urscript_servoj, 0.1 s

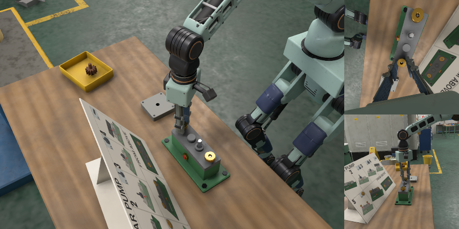R joints 8 46 27 72 -22 67 -110, 629 73 107, 0 -1 -100, 77 64 -1, 27. Torso joints 331. Camera 926 619 840, -29 -60 -75, -89 45 -1
servoj([0.1482, 0.8042, 0.4773, 1.2520, -0.3792, 1.1748, -1.9112])
rq_move(205)
set_torso([0.331])

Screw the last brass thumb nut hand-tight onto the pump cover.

servoj([0.0912, 0.7799, 0.3723, 1.2592, -0.2921, 1.1533, -1.4681])
rq_move(254)
